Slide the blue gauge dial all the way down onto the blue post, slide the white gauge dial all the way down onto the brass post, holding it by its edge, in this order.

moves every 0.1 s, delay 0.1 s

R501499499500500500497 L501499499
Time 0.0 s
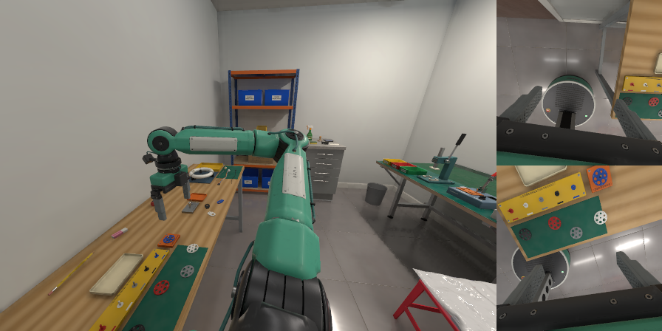C521 R442579363500600500525500597110e534533377 L375572260500600499525500597110e390529168

R499501501500502500500
R497505503500505500491
R494510507500510500500
R490515511500515500494
R488518514500517500500
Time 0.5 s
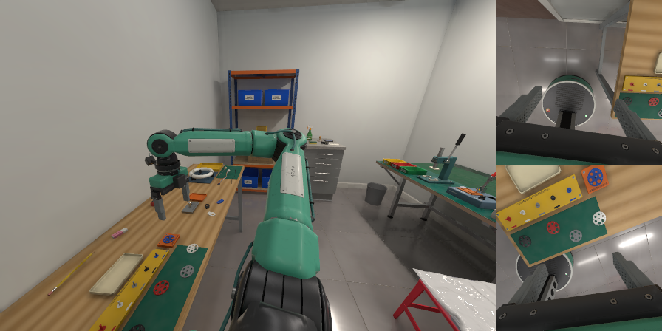C521 R439583366501600500538500592094e531532377 L375572260500600499525501597110e390529169

R487519515501518500493
R487519514501518501500
R487519514500518501493
R488519514500518501500
R487519515500519500493
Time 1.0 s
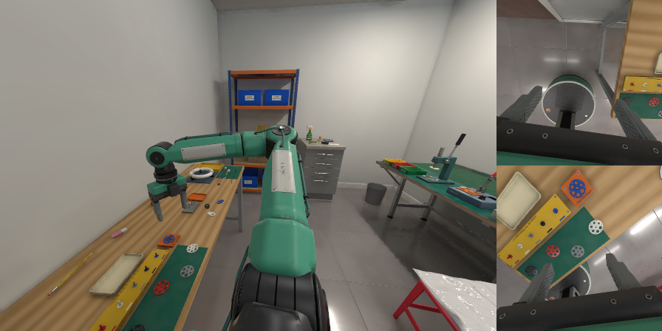C521 R431595375500600500569500573073e524529377 L375572260500600499525501597110e390529168

R487519515500519500500
R487519515501518500493
R487518514501518501500
R487518514500518501496
R488519514500518501500
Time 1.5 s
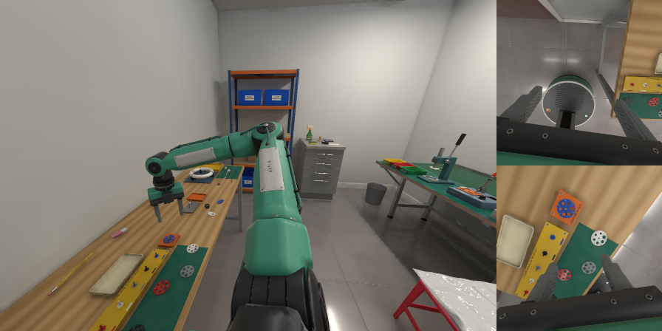C521 R424605383500600500587500548062e515528377 L375572260500600499525501597110e390529169

R488519515500518500500
R488519515501518500500
R487519514501518501500
R488520513500518501500
R489521513500518500500
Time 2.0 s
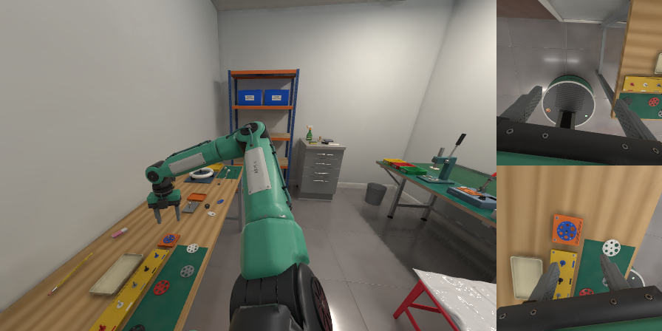C521 R417616391500600500599500517062e504528377 L375572260500600499525501597110e390529168

R490522512500518500500
R490523511501518501500
R492523509501518501500
R495522506500517500500
R497518504500513500500
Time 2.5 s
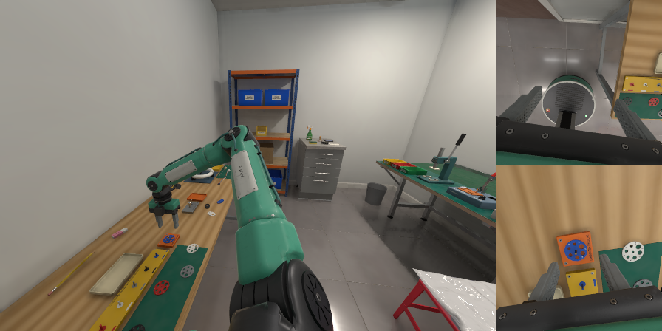C521 R412629397501600500599499484062e493531377 L375572260500600499525501597110e390529168

R499513502501509501500
R500507499501506501500
R501502498
R501499498500500500500
hold
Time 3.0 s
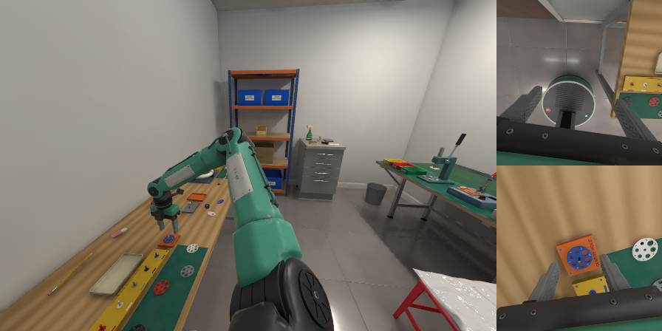C521 R412633397500600500597500475062e491533377 L375572260500600499525501597110e390529168

hold
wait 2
R501497499
R502497498
hold
hold
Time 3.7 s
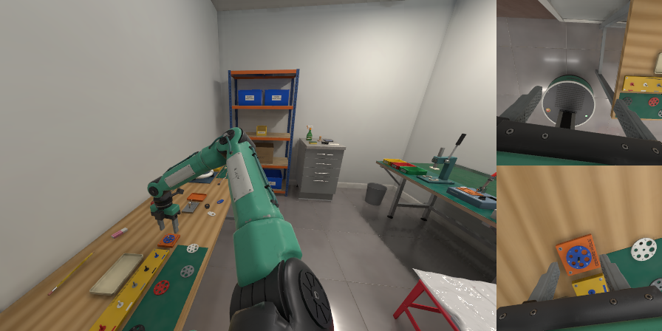C521 R412632397500600500597500475062e492532377 L375572260500600499525501597110e390529168

hold
R500500499
R500503498
R499507497
R499510497
R499512498
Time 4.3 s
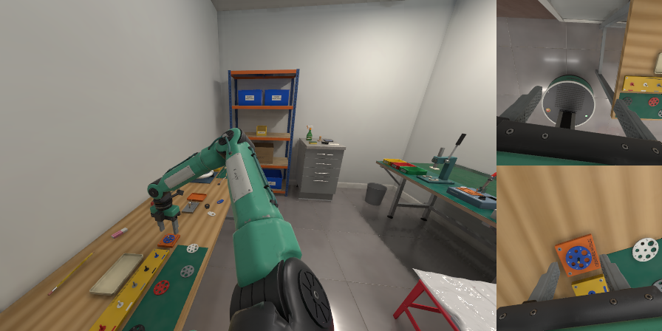C521 R411635396500600500597500475062e490534377 L375572260500600499525501597110e390529168

R500514498
R500512498
R500509499
R501506499
R501503499
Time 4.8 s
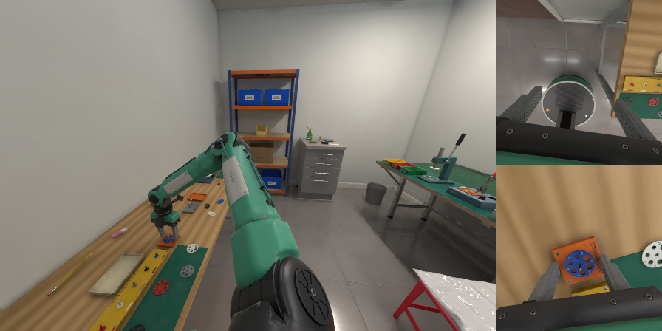C521 R411642396500600500597500475062e487536377 L375572260500600499525501597110e390529168

R501501499
hold
hold
R501498499500500500460
R501498499500500500460
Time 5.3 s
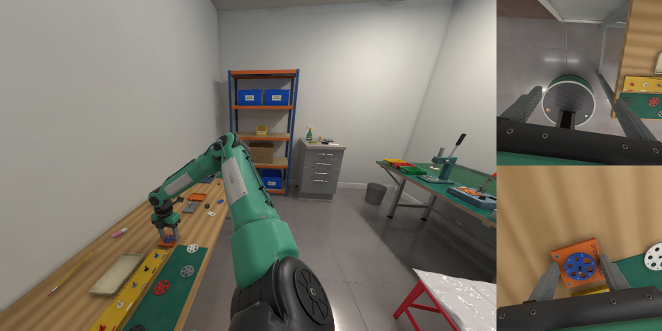C521 R411643396500600500597500475062e487537377 L375572260500600499525501597110e390529168

R501498499500500500460
R501498498500500500490
R501498498500500500490
R501499499500500500490
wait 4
R501495499
R501492499
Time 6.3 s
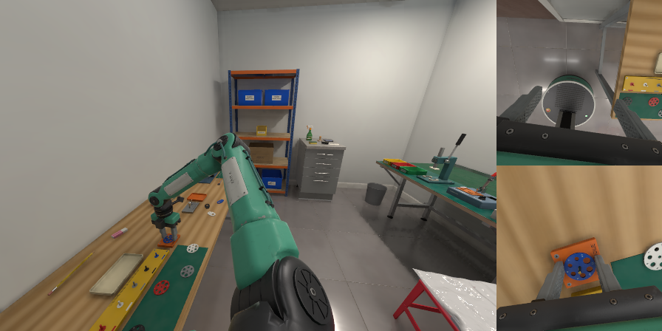C521 R411643396500600500597500475047e487536377 L375572260500600499525501597110e390529168

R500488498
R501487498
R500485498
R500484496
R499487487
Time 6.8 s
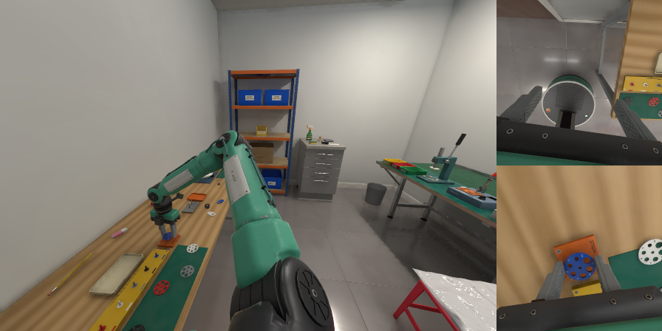C521 R411637396500600500597500475047e490534377 L375572260500600499525501597110e390529168

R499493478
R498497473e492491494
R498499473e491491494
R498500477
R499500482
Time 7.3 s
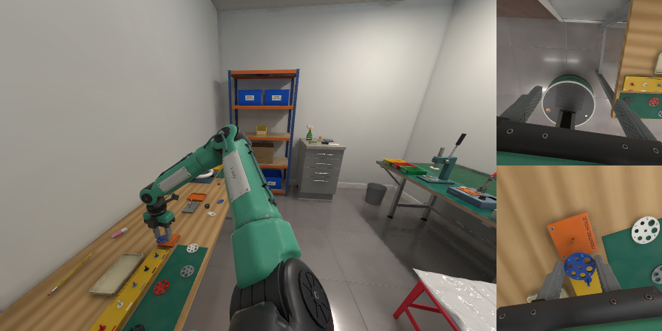C521 R410635385500600500597500475047e488529375 L375572260500600499525501597110e390529169

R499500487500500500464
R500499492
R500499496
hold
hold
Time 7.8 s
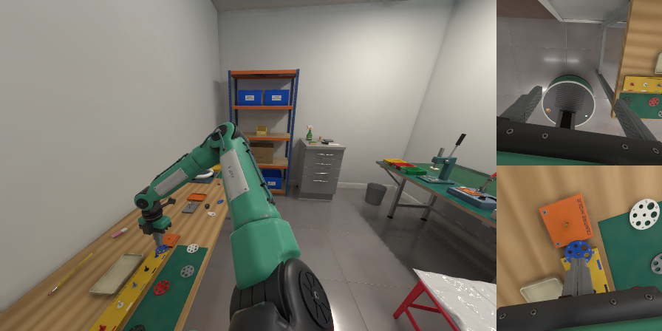C521 R409635380500600500597500475000e487528374 L375572260500600499525501597110e390529169

R501496499
R501492499500500500535
R501484499
R501477499500500500540
R501483501500500500528
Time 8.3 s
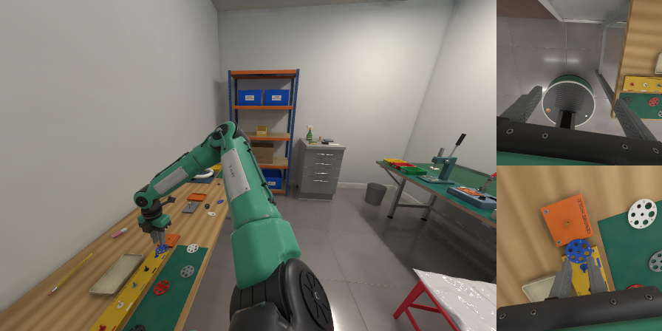C521 R409630381500600500597500475053e489526373 L375572260500600499525501597110e390529168

R502496503
R502509504
R501515502
R500514500
R500509499
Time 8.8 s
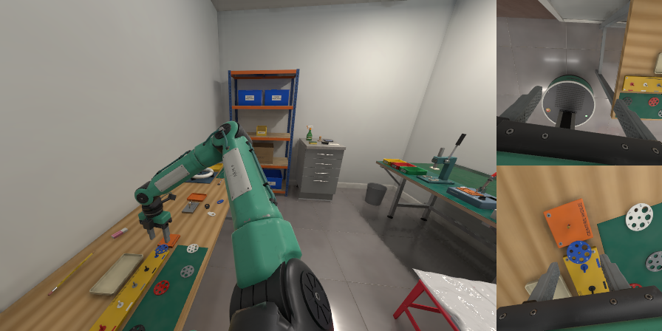C521 R409633382501600500597499475062e488528374 L375572260500600499525501597110e390529168

R501503499500500501500
hold
R501499499
hold
hold
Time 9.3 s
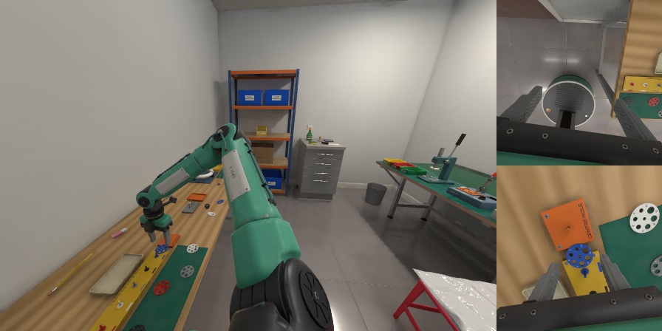C521 R409635382500600500597500475062e488529375 L375572260500600499525501597110e390529168

hold
R501501498
R502504498
R501509499
R501512499
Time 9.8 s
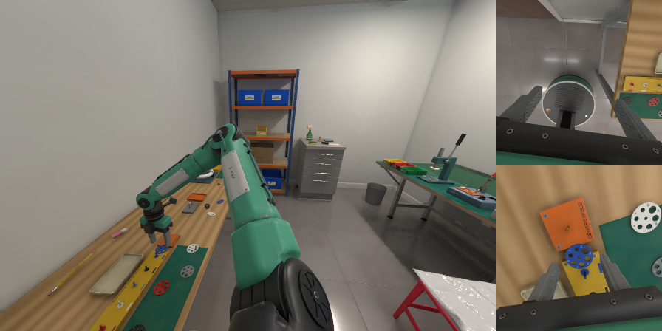C521 R409637382500600500597500475062e487530375 L375572260500600499525501597110e390529169

R501512499
R502511499
R501507499
R501504499
hold
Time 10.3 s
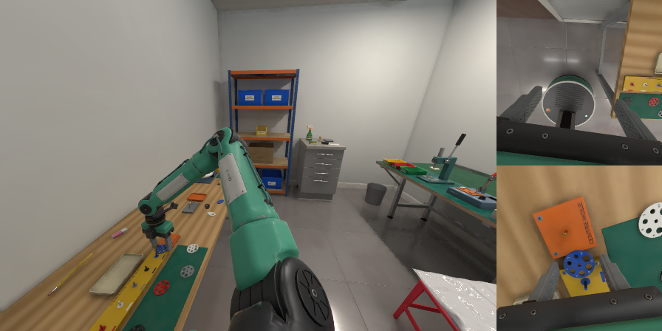C521 R410643382500600500597500475062e485532375 L375572260500600499525501597110e390529168

hold
R501499499501500500460
R501499499500500500460
R500498498500500500460
R500498499500500500490
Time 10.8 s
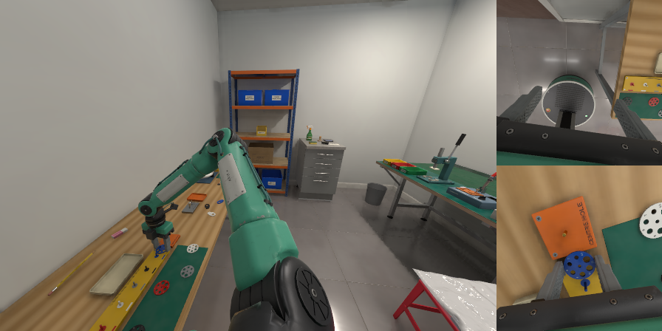C521 R410643382500600500597500475047e485533375 L375572260500600499525501597110e390529168

R501498499500500500490
R501499499500500500490
hold
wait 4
R501495499
R501492499
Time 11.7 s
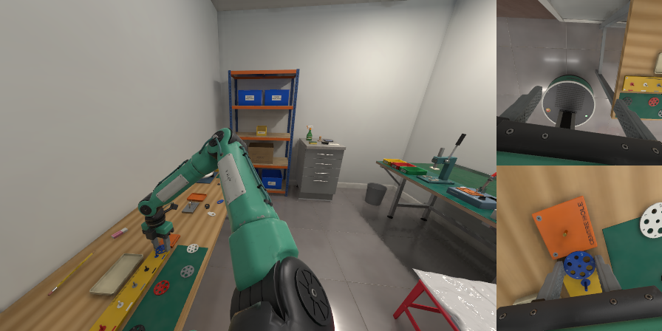C521 R409643382500600500597500475047e485532375 L375572260500600499525501597110e390529168

R501487499
R501483498
R500482496
R500486494
R499492493
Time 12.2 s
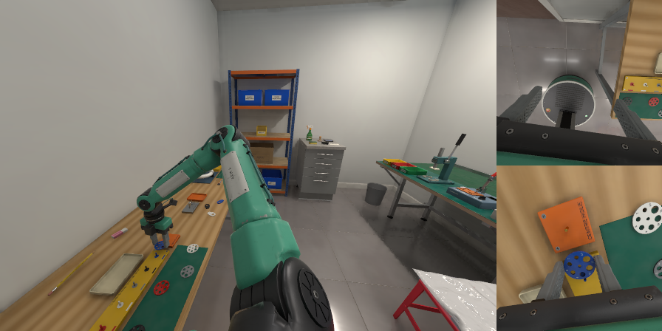C521 R409636381500600500597500475047e487529374 L375572260500600499525501597110e390529168

R500497493
hold
R501499498
hold
hold
hold
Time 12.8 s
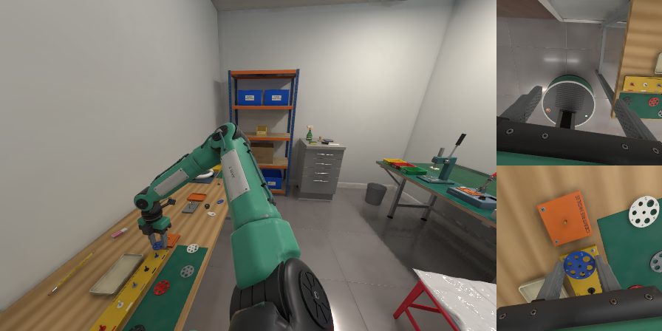C521 R409635379500600500597500475047e487529374 L375572260500600499525501597110e390529168

R500499498
R500500496
R500500495
R500500494
R500500495
R501501495
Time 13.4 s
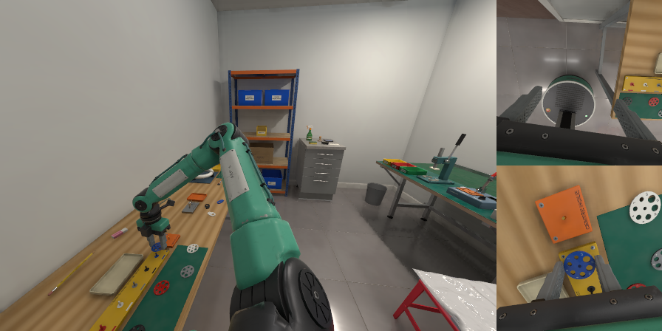C521 R409636377500600500597500475047e486528374 L375572260500600499525501597110e390529169

R501501495
R500500494
R500500494
R500500494
R500500495
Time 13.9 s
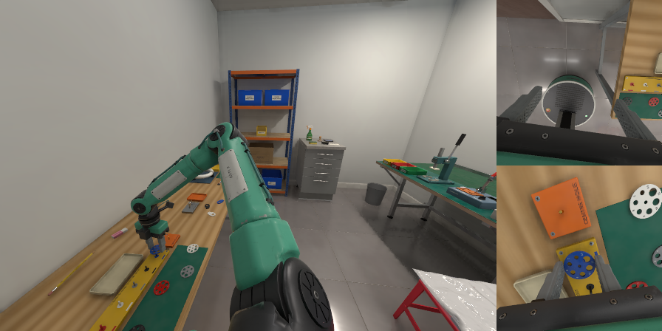C521 R409637375500600500597500475047e485528373 L375572260500600499525501597110e390529168

R500500495
R500500495
R500500496
R501500497
R501501498
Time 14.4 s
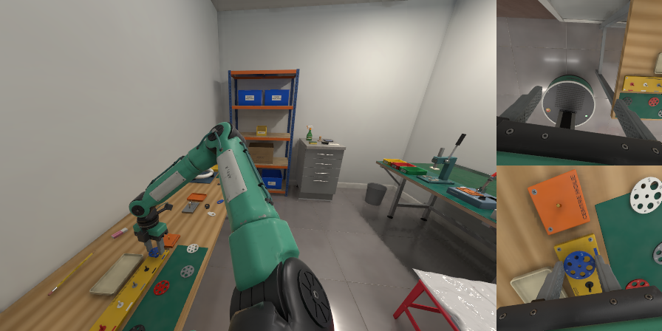C521 R408638374500600500597500475047e484528373 L375572260500600499525501597110e390529169

R501501499
R501501499
R501502499
R501503499
R501504499
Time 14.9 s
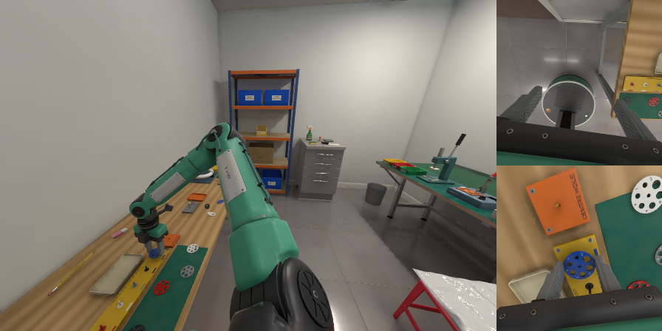C521 R408639374500600500597500475047e483529373 L375572260500600499525501597110e390529169

R501504499
R501504499
R501504499
R501504499
R501503499
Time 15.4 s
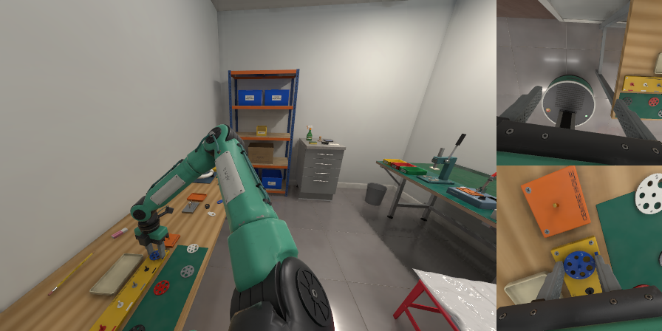C521 R408642374500600500597500475047e482530373 L375572260500600499525501597110e390529168

R501502499
hold
hold
R501499498500500500511
hold
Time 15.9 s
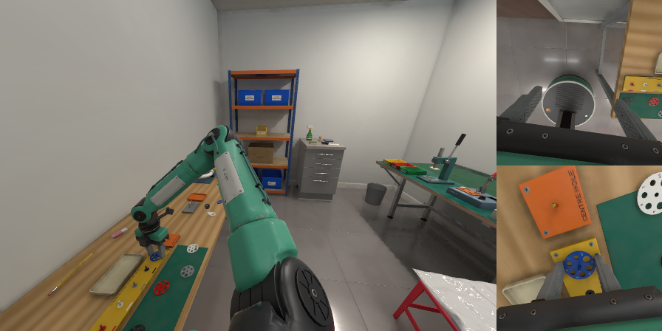C521 R408643374500600500597500475047e482530373 L375572260500600499525501597110e390529169

hold
R500499499
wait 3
R501494499
R501488499
R502479500e505490497
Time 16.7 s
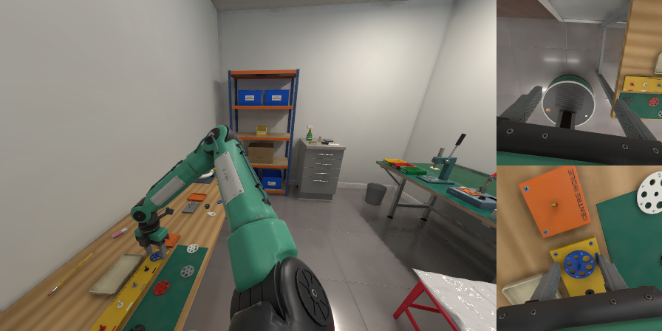C521 R409641373500600500597500475058e483529373 L375572260500600499525501597110e390529168

R506474501500500500503
R520478506
R536488511
R544496515
R545499515
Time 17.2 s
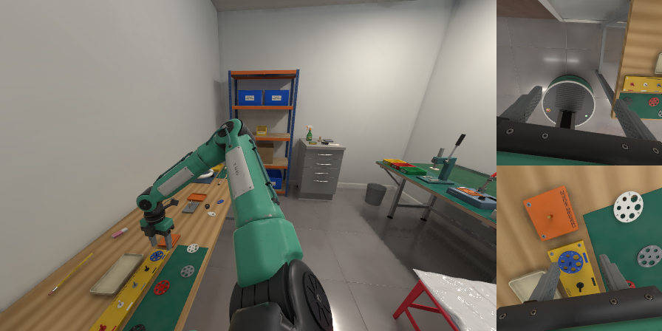C521 R421633378500600500597500475061e499526376 L375572260500600499525501597110e390529169

R542501514
R536502512
R529505509e522503502
R523506507
R515507503
